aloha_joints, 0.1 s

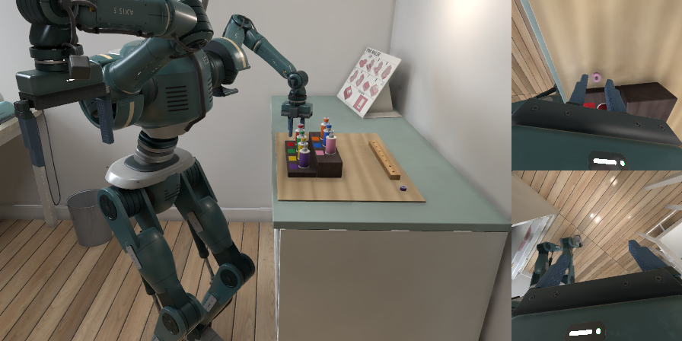R joints 122 -11 85 94 57 98 92, 340 -486 338, 0 0 -100, 0 -100 0, 110. L joints 59 127 -93 125 -90 56 -79, 150 521 42, 0 0 -100, 97 25 0, 32. Torso joints 375. Base. Camera 934 -822 568, -54 74 -40, 81 59 0
[1.026, 2.221, -1.631, 2.174, -1.573, 0.975, -1.374, 0.29, 2.128, -0.186, 1.476, 1.648, 1.003, 1.708, 1.613, 1.00, 0.375, 0.000, 0.000, 0.000]

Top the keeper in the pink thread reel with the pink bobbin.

[1.024, 2.213, -1.642, 2.170, -1.582, 0.963, -1.371, 0.29, 2.128, -0.187, 1.476, 1.648, 1.003, 1.708, 1.613, 1.00, 0.375, 0.000, 0.000, 0.000]
